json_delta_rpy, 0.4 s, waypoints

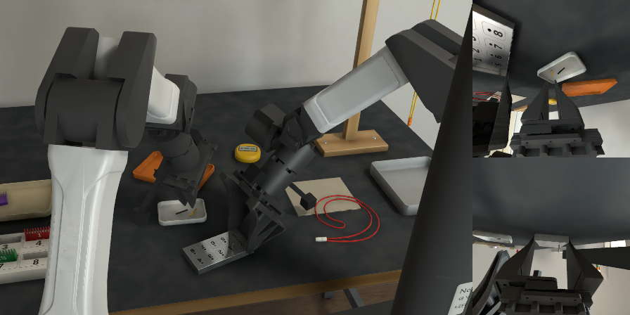R 395 10 15, -18 72 -66, -97 -25 -1, 59. L 482 88 45, 39 -34 -85, 65 76 -1, 13. Camera -275 232 621, 81 -25 -53, -28 -96 2

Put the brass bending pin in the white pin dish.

{"right": {"position": {"x": -3.4, "y": -2.5, "z": 1.9}, "rotation": {"roll": -0.7, "pitch": 1.0, "yaw": -0.1}, "grip": 0.66}, "left": {"position": {"x": -18.3, "y": 35.0, "z": 71.0}, "rotation": {"roll": -1.3, "pitch": -2.4, "yaw": -0.4}}}
